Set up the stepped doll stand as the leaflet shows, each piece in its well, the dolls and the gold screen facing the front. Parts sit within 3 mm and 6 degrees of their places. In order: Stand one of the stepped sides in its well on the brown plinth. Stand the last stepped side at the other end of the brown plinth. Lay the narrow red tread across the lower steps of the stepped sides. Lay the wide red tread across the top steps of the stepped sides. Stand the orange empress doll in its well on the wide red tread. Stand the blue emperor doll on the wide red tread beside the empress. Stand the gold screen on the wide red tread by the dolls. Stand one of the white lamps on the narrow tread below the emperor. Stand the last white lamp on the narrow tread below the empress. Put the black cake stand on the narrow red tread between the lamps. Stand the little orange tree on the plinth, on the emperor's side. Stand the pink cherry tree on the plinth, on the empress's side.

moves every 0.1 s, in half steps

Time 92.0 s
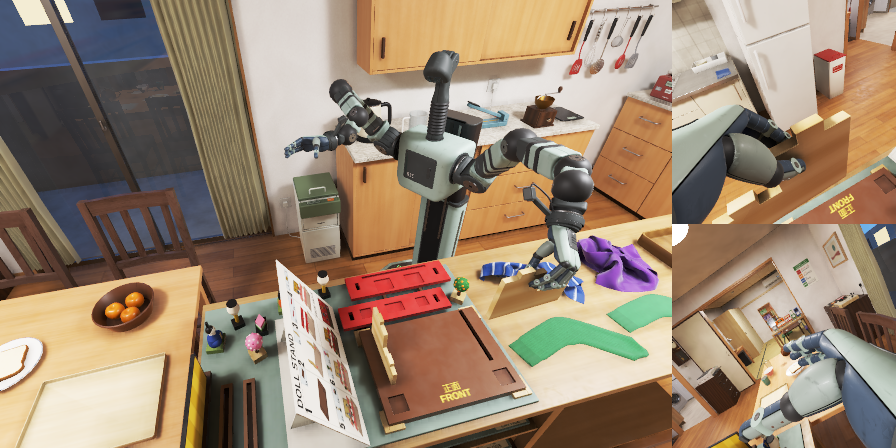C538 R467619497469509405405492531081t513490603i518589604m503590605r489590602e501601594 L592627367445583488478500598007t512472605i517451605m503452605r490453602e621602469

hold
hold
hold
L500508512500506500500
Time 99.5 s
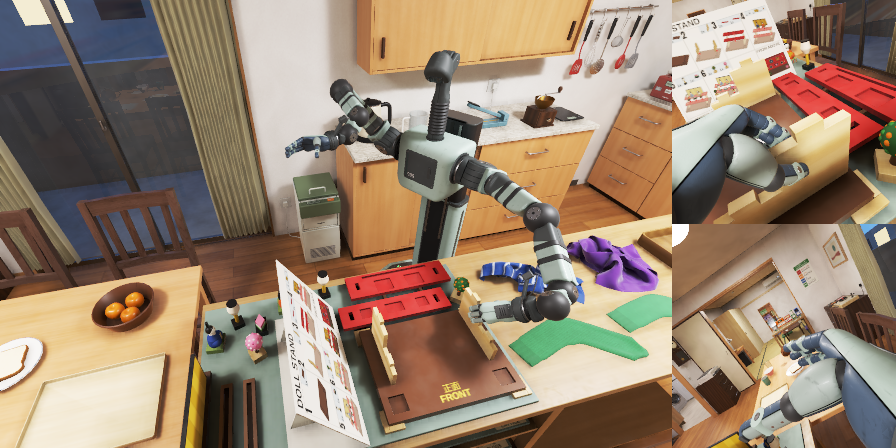C538 R468619497469509405405492531081t513490603i518589604m503590605r489590602e501601594 L594701406486582555598505517019t513477605i518445605m504444605r490444602e642650448

hold
L501482497t500501500i500499500m500499500r500499500
L503464489
L506448483t500504500i500496500m500496500r500496500
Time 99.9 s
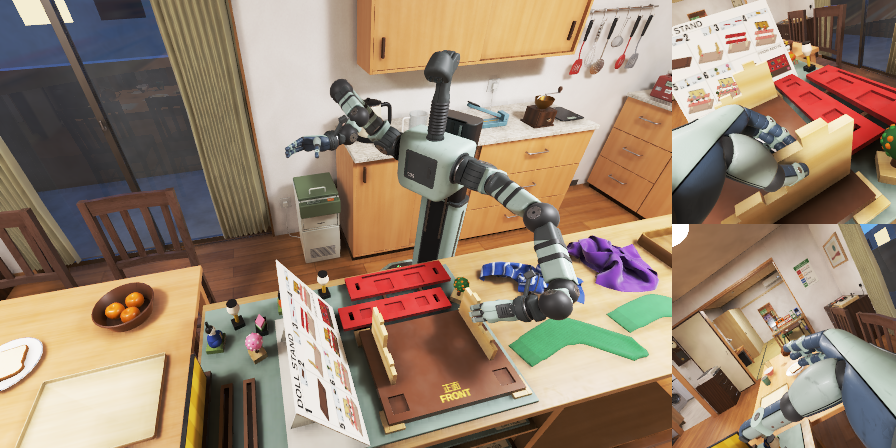C538 R468619497469509405405492531081t513490603i518589604m503590605r489590602e501601594 L595698404486582555598505517021t513477605i518444605m504444606r490443602e642650448

L504444479502496499500t500507500i500493500m500493500r500493500
L483446475507488501500t500510500i500490500m500490500r500490500
L461454476514478504500t500511500i500489500m500489500r500489500
L441466478516470504500t500512500i500489500m500489500r500489500
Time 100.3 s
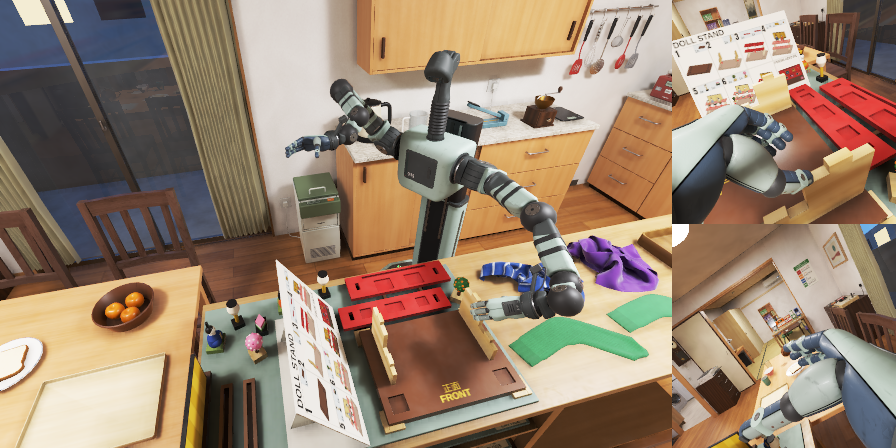C538 R468619497469509405405492531081t513490603i518589604m503590605r489590602e501601594 L591687399481579558597505526040t513487605i518434605m504434606r490433602e639649448

L431474480515464503500t500512500i500489500m500489500r500489500
L427480484512462505500t500512500i500489500m500489500r500489500
L427484489509462504500t500511500i500489500m500489500r500490500
L427486493506462503500t500511499i500491500m500489500r500491500
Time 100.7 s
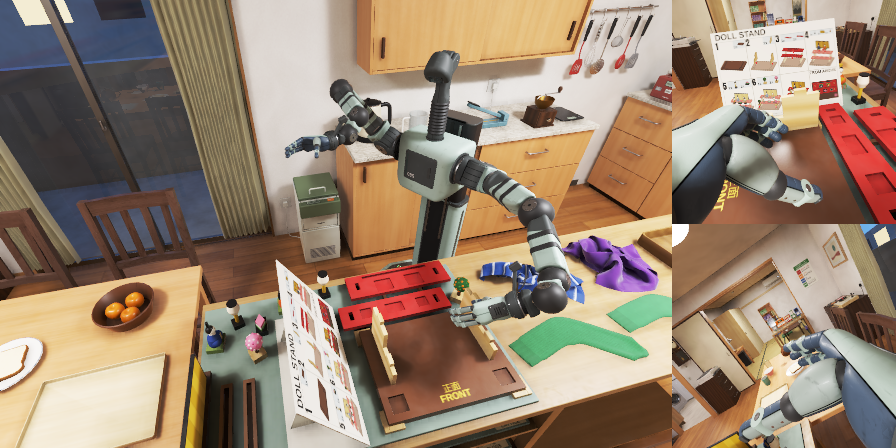C538 R468619497469509406405492531081t513490603i518589604m503590605r489590602e501601594 L576683394463573558586503550070t512502605i518419606m503420606r490419602e636644448

L426486499504460502500t500508499i500493499m500491500r500493500
L428488507500460500500i500496499r500494500
L432492514499460498500t500503499
L435496523497460495500
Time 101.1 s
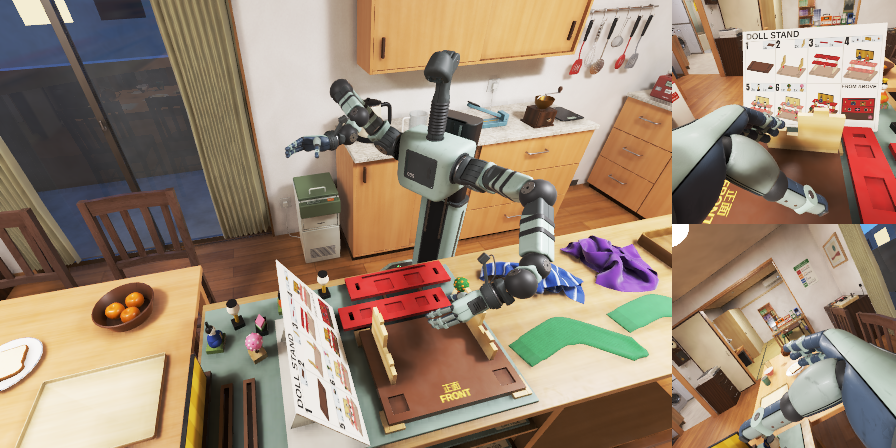C538 R468619497469509406405492531081t513490603i518589604m503590605r489590602e501601594 L560681394449572547569502572080t513509603i518412605m503411606r490411602e634630451

L440500532496460493500
L447502544494460490500
L454506552493462488500
L461508557491464484500
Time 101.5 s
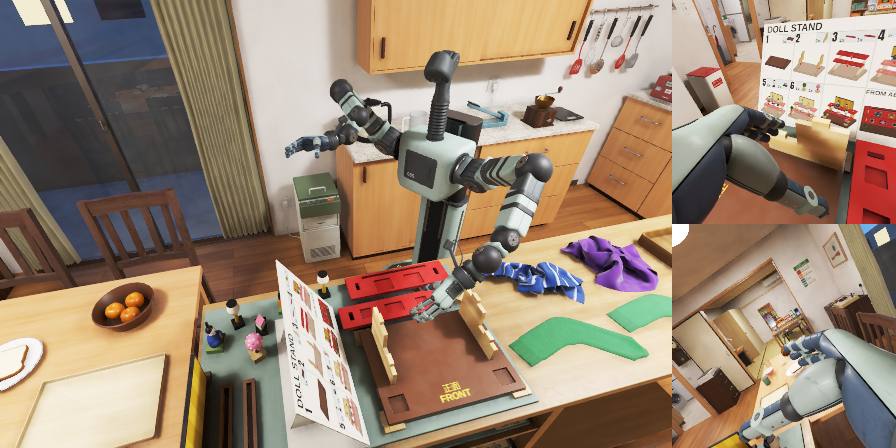C538 R468619497469509405405492531081t513490603i518589604m503590605r489590602e501601594 L549682401443577528546501589080t512511603i518412604m503411606r490410602e629614459

L466514558493464483500
L471516558494466481500
L474520556497468479500
L478524554496468477500
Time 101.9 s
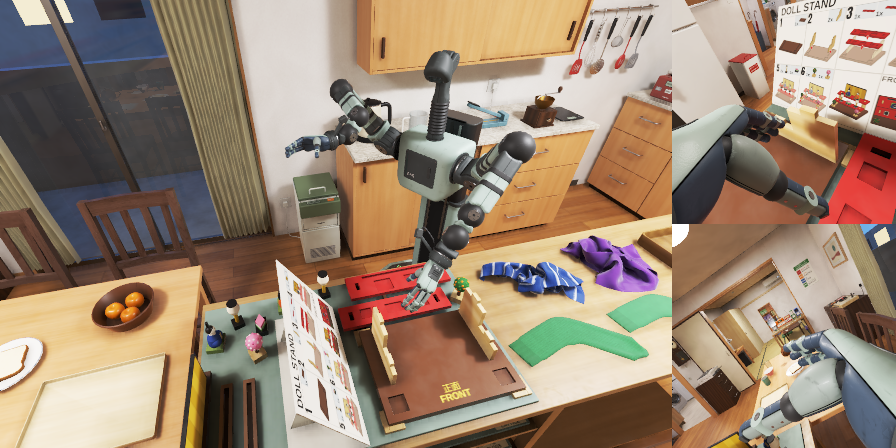C538 R468619497469509405405492531081t513490603i518589604m503590605r489590602e501601593 L543686412449585511523501597080t512511603i518412604m503411606r490410602e617603468

L481530552496468477500
L487534549497470474500
L492540543500470472500
L496546537502470471500
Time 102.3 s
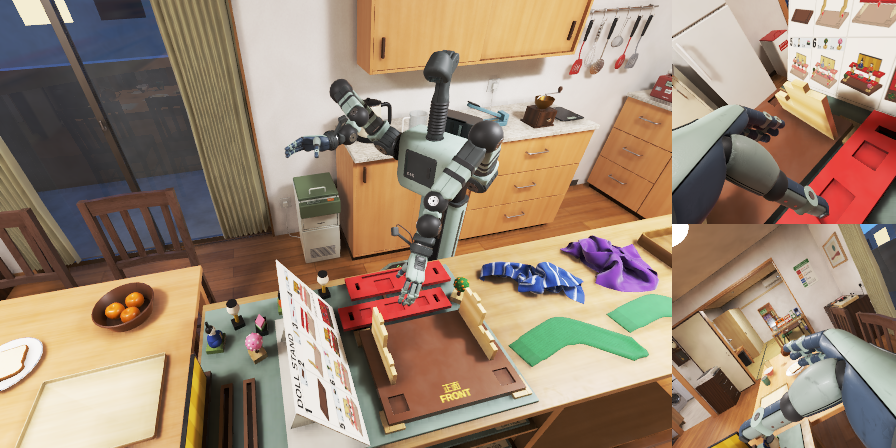C538 R467619497469509406405492531081t513490603i518589604m503590605r489590602e501601593 L540694422464593500501501600080t512511603i518412604m503411606r490410602e598600478

L495548532503472473500
L495550524503474473500
L497550515504476475500
L498540508505482481500
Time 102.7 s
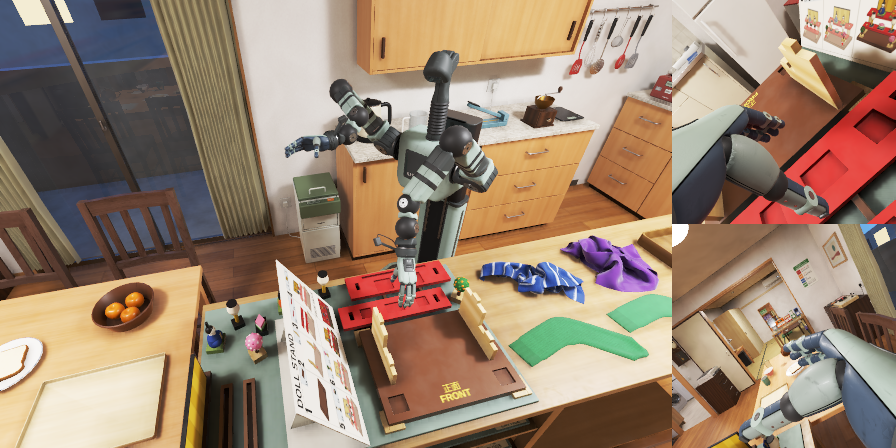C538 R467619497469509406405492531081t513490603i518589604m503590605r489590602e501601593 L540703426481598497484500599080t512511603i518412604m503411606r490410602e581607483

L498526504504488486500
L501512502
hold
L503498501500500500500
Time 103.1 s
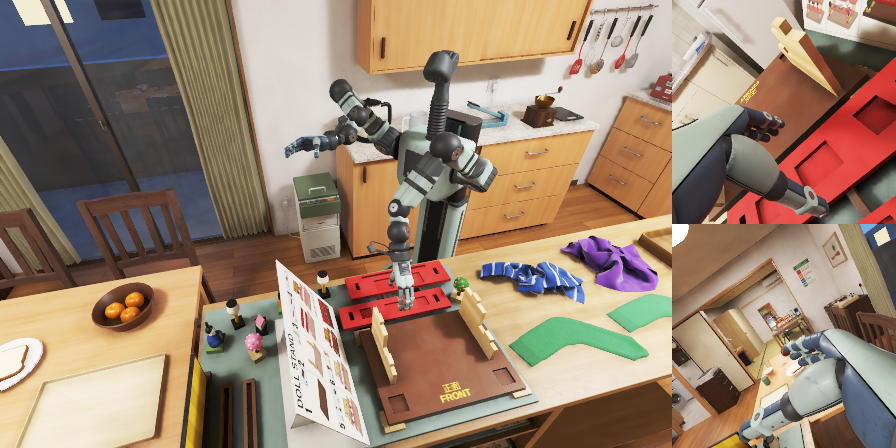C538 R467619497469509405405492531081t513490603i518589604m503590605r489590602e501601594 L539708427490599498477500597080t512511603i518412604m503411606r490410602e576610484

hold
hold
hold
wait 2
L503500498
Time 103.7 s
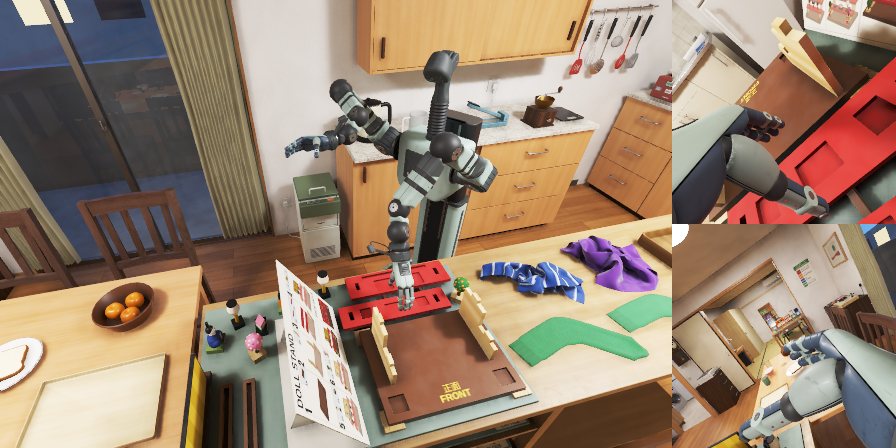C538 R467619497469509405405492531081t513490603i518589604m503590605r489590602e501601594 L539708427490599498477500597080t512511603i518412604m503411606r490410602e576610484

hold
hold
hold
L504510502
L504524502
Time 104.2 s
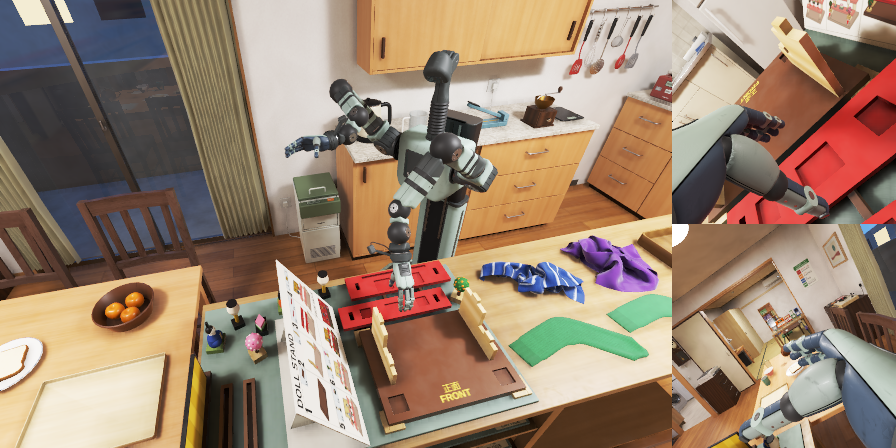C538 R467619497469509405405492531081t513490603i518589604m503590605r489590602e501601594 L540709427490599498477500597080t512511603i518412604m503411606r490410602e576611483

L503536501499500498500
L502540499
L502540499
L503538501t500493501i500502500m500501499r500501500
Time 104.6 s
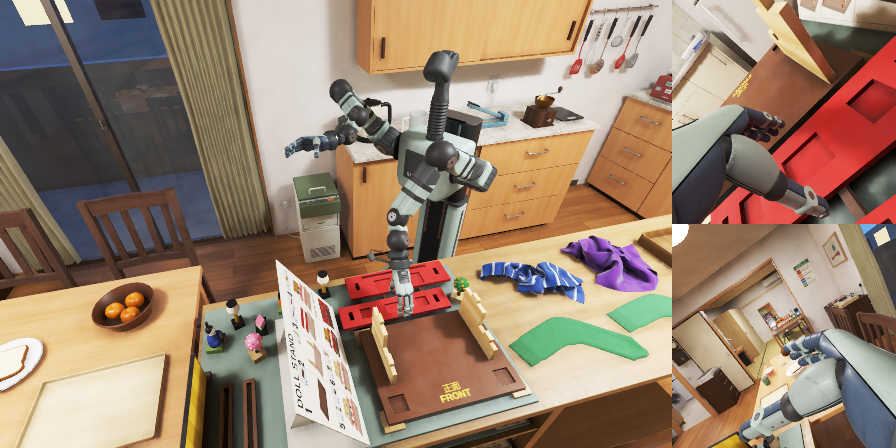C538 R467619497469509405405492531081t513490603i518589604m503590605r489590602e501601594 L540717427491600497477500597080t512511603i518412604m503411606r490410602e573616481

L501530502t500490502i500505501m500505500r500505500
L501524502t500491501i500506501m500508500r500508500
L500514500t500498500i500506500m500510500r500510500
Lt500493501i500505501m500499500r500499500
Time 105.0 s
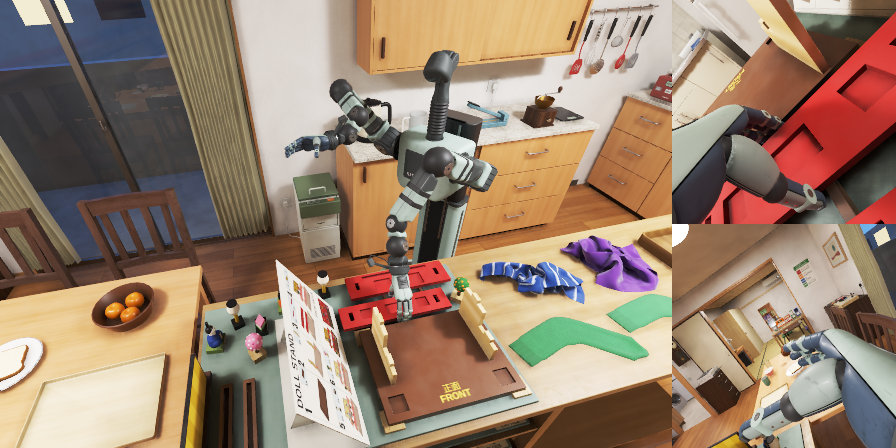C538 R467619497469509405405492531081t513490603i518589604m503590605r489590602e501601594 L540722426491600497477501597077t513506604i518416605m503417605r490417602e571620480

Lt501479502i500509502m500501500r500501500
Lt501467500i499514502m500504500r500502500
Lt501466499i499518502m500507500
L503500501i499520502m500509501r500505501
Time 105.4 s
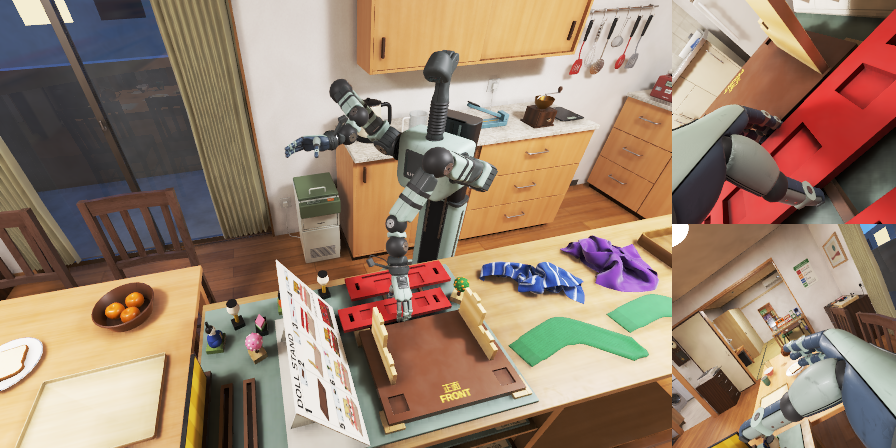C538 R467619497469509405405492531081t513490603i518589604m503590605r489590602e501601594 L539723426491600497477501597075t513502605i517415605m503415605r489415602e571620480

L503492501r500506501
L503484501
L501472502
L501466502
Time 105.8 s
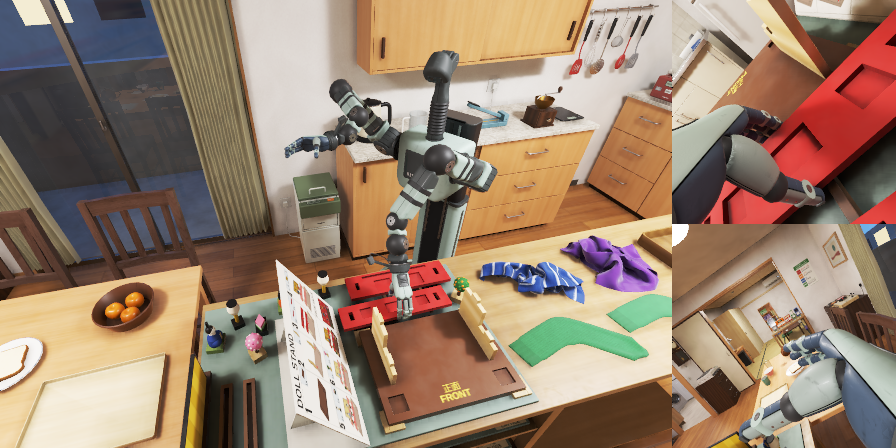C538 R467619497469509405405492531081t513490603i518589604m503590605r489590602e501601594 L539719426491600497477500597075t513503605i517415605m503415606r489415602e572618480

L501468502
L503476501
L503486501t499468499
hold
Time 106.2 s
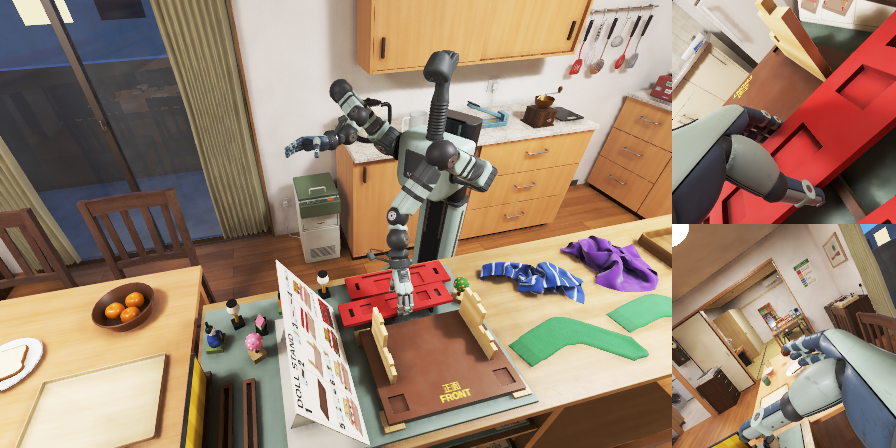C538 R467619497469509405405492531081t513490603i518589604m503590605r489590602e501601594 L539715426491600497477500597075t513503605i517416605m503415606r489415602e574615482

hold
hold
L500480504
L498458508
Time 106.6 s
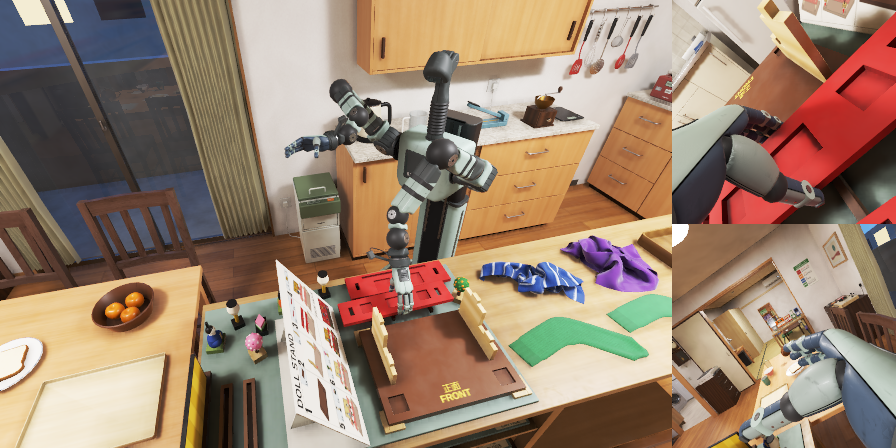C538 R467619497469509405405492531081t513490603i518589604m503590605r489590602e501601594 L539713427491600497477500597075t512503604i517416605m503415606r489415602e574614482

L494430510
L493410508
L492396502500502500500
L494392494
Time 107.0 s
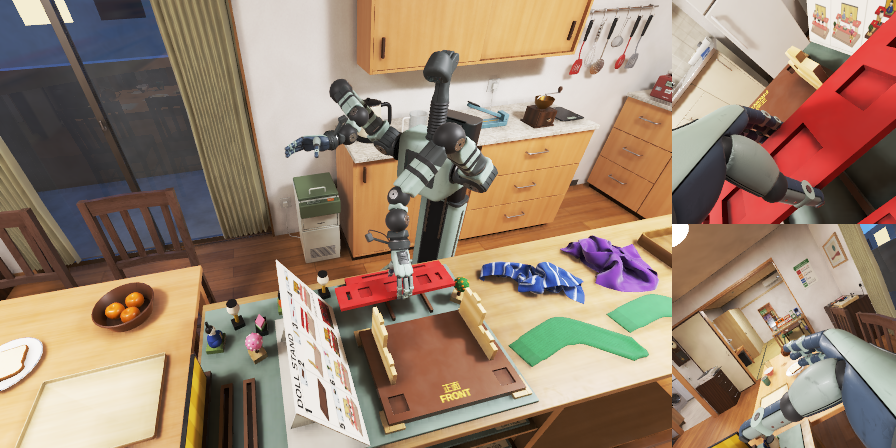C538 R467619497469509405405492531081t513490603i518589604m503590605r489590602e501601594 L537695428491600497477500597075t512503604i517416605m503415606r489415602e579605488

L502396471
L514410448
L526434425
L536458410
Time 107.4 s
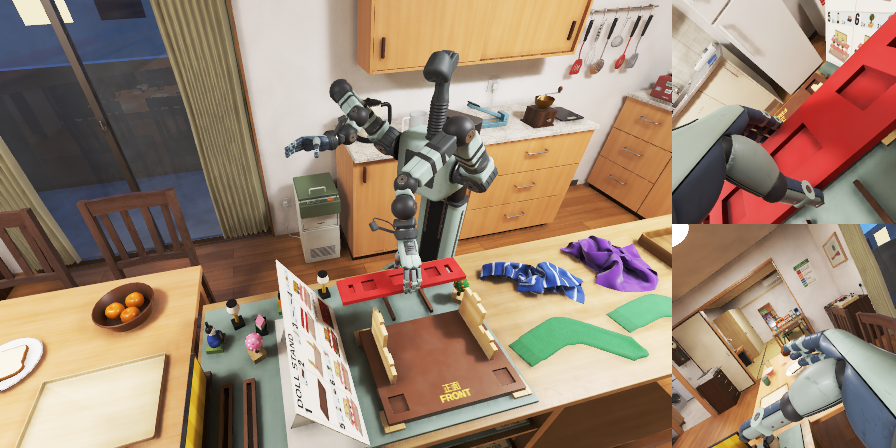C538 R467619497469509405405492531081t513490603i518589604m503590605r489590602e501601594 L541678416491600498477500597075t512503604i517416605m503415606r489415602e585600488

L546478403498502501500
L551492404
L561506410
L568518418
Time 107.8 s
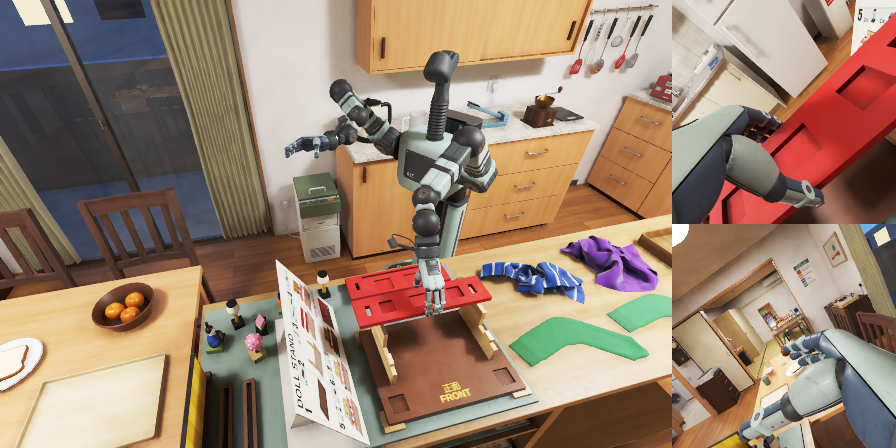C538 R467619497469509405405492531081t513490603i518589604m503590605r489590602e501601594 L552678396491600497478500598075t512503604i517416605m503415606r489415602e590604478

L572530424
L572538429
L567538432500502500500
L556532433t499468499i500520502m501509500r501506501
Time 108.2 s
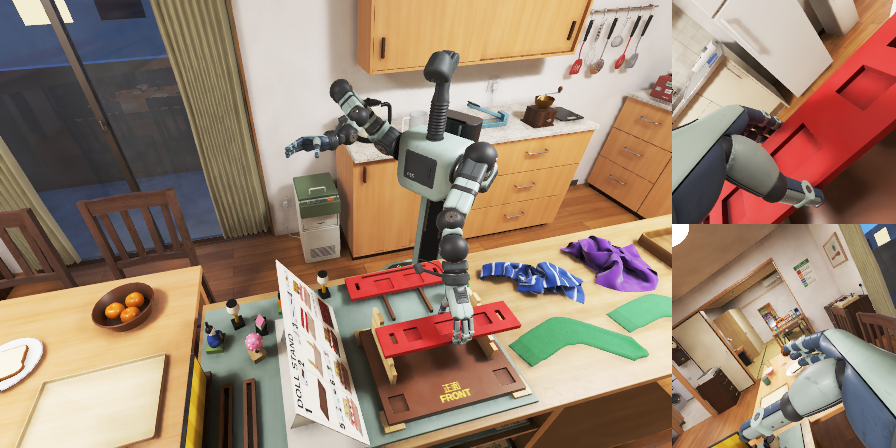C538 R468619497469509405405492531081t513490603i518589604m503590605r489590602e501601594 L566686380491600498479500598075t512503604i517416605m503415606r489415602e596611467

L539522448
L523512464
L509500483
hold
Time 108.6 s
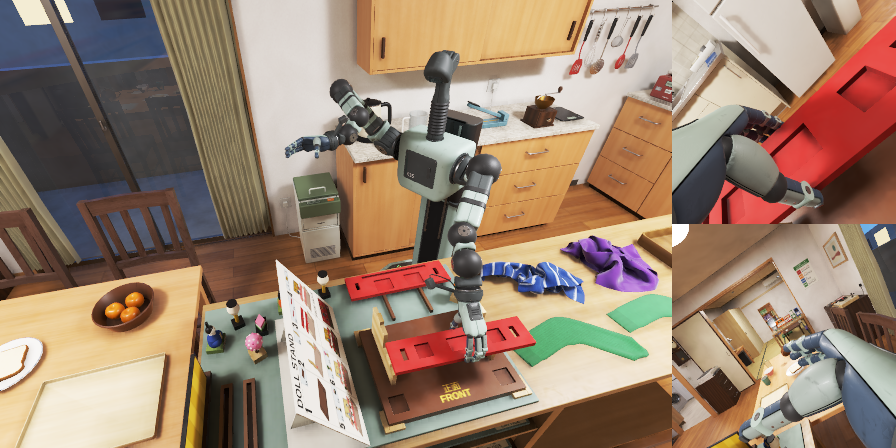C538 R468619496469509405405492531081t513490603i518589604m503590605r489590602e501601594 L570689373491600498479500598075t511503604i518416605m504415605r490415602e598617462

hold
hold
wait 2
Lt501468499m500509500
L499496505
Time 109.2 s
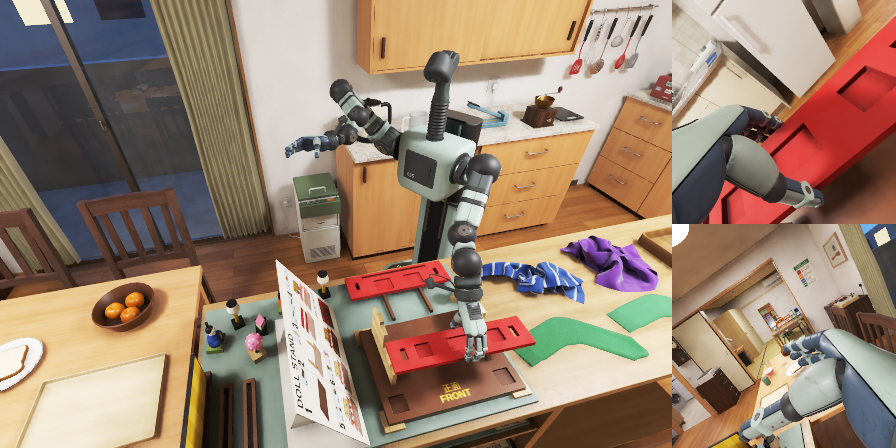C538 R468619497469509405405492531081t513490603i518589604m503590605r489590602e501601594 L570689373491600498479500598075t511503604i518416605m504415605r490415602e598617462

hold
hold
hold
B503498500
Lt502469499 B513491501
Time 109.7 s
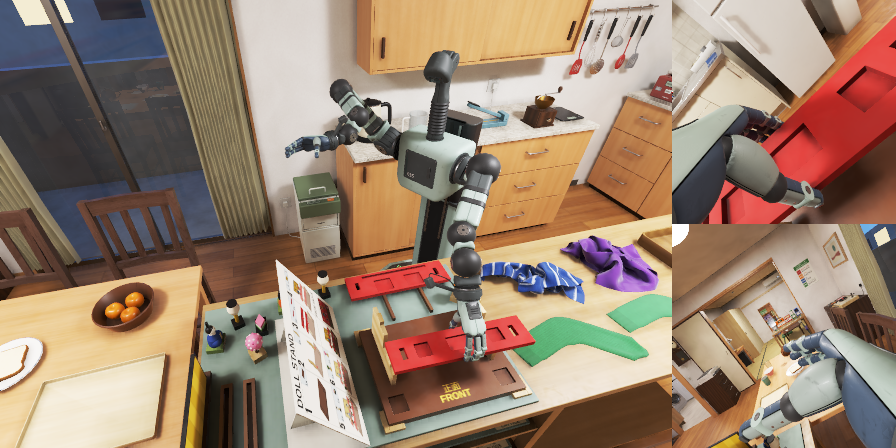C538 R468619497469509405405492531081t513490603i518589604m503590605r489590602e501601593 L570688373490600498479500598075t511503604i518416605m504415605r490415602e597617462

B526482502
L492498502499500498500 B537475503
B542471503
B542471503
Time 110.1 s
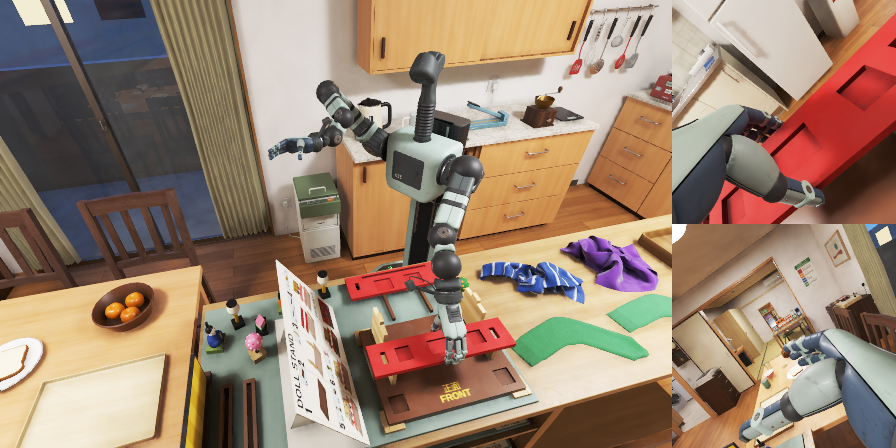C538 R455619494469509405405492530081t513490603i518589604m503590605r489590602e484602591 L558688371491600497479501598075t513503604i518416605m503415605r490415602e581617460

B536475503
L512494505 B524484502
B510493501
R516492504
